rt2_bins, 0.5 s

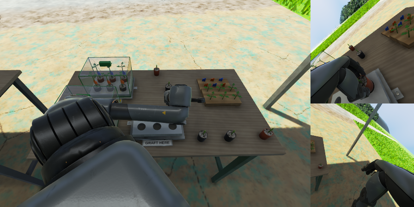R 514 -304 1319, 0 0 -100, 100 0 0, 96, tips 17 -13 122, 29 106 123, 6 107 125, -18 107 121. L 437 348 898, -1 0 -100, -50 -87 1, 32, tips 17 -21 123, 26 -69 124, 6 -71 124, -13 -42 57. Base. Head 52 50. Camera 98 60 1446, 40 50 -77, 78 -62 0

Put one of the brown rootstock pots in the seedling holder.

0 128 128 128 128 128 128 0 128 128 128 128 128 128 128 128 128 128 128 128 129 128 112 128 128 128 206 128 135 129 128 125 129 128 124 129 128 128 128 128 128 128 128 128
